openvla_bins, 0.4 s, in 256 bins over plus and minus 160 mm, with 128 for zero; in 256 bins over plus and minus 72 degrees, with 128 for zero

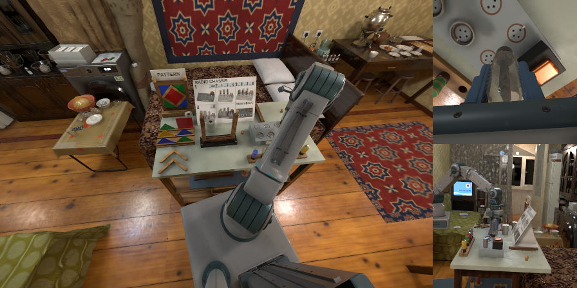R 417 -170 863, 0 59 81, 51 -69 51, 35. Base. Camera 767, 0 -59 -81

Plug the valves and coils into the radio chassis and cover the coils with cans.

123 116 148 129 107 99 58 128 128 128
